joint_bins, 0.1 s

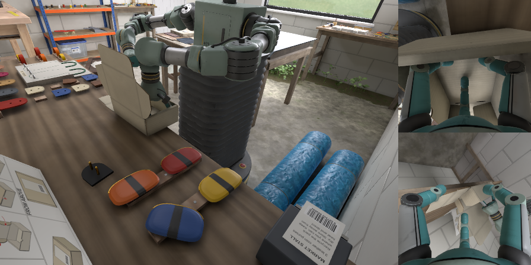R joints 46 73 -58 127 -93 45 116, 408 -185 850, 28 75 -59, -15 65 75, 78, tips 0 -47 147, 41 23 146, -41 23 147. L joints 88 25 -93 96 -125 103 65, 508 92 815, 1 -1 -100, 89 45 1, 52, tips 0 38 145, 28 -16 144, -27 -16 144. Torso joints 262. Base. Camera 866 664 1242, -59 -55 -59, -71 70 6

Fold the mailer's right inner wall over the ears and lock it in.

118 125 125 121 132 119 116 146 128 128 128 128 128 128 128 128 128 128 128 128 128 128 128 128 113 128 129 128 128 128 128 127 127 128 128 128 128 128
